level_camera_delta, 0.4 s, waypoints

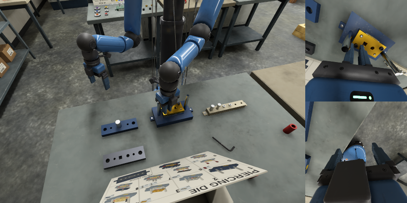R -294 528 566, -4 100 -6, -86 0 51, 94. L 52 558 410, 0 100 -1, 83 0 56, 18. Base. Camera 645, -2 77 64, 100 3 0

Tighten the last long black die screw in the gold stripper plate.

R500500500 L500500500500392501500 B500500500
